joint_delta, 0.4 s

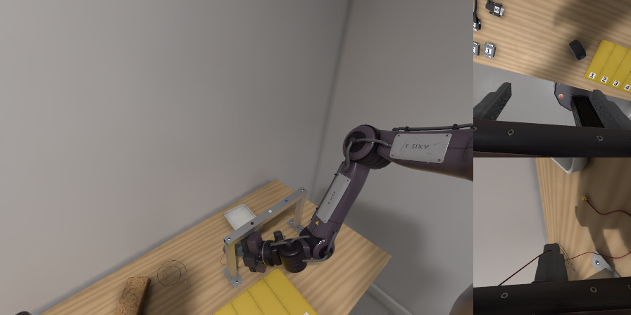R joints 68 27 -141 86 49 -41 -173, 560 -68 58, 87 35 -35, -39 6 -92, 0. L joints -23 129 27 116 -71 31 138, 424 321 343, 0 0 -100, 0 -100 0, 110. Torso joints 811. Base. Camera 245 194 671, 59 -60 -55, -73 -68 -4

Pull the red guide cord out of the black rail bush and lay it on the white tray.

R505531559595371339509500 B500500500
